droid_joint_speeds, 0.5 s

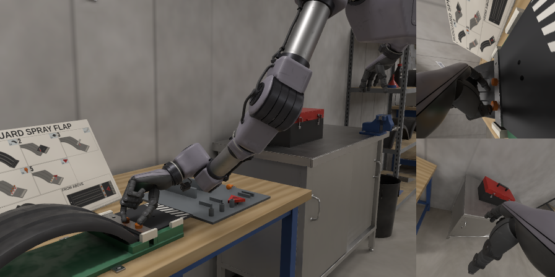R joints 8 51 127 -137 87 -152, 428 -294 359, 0 0 -100, 100 0 0, 96, tips 15 -12 123, 26 105 124, 5 106 125, -16 106 122, -40 102 103. L joints -20 30 68 -34 -72 76, 167 671 61, -54 46 -71, -45 -87 -21, 16, tips 9 -24 124, 22 -67 126, 5 -43 74, -11 -40 66, -27 -38 59. Torso joints 677. Base. Camera -721 788 409, 93 -33 -17, -33 -94 0

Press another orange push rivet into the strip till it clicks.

[0.00, 0.00, 0.00, 0.00, 0.00, 0.00, 0.00, 0.000, 0.000, 0.000, 0.000, 0.000, 0.000, 0.000, 0.000, 0.000, 0.000, 0.000, 0.000, 0.000, 0.000, 0.000, 0.01, -0.01, -0.01, -0.02, 0.01, 0.01, 0.89, 0.012, -0.007, 0.000, 0.000, 0.000, 0.000, 0.000, 0.000, 0.000, 0.000, 0.000, 0.000, 0.000, 0.000, 0.000, -0.001, 0.000, 0.000, 0.000]
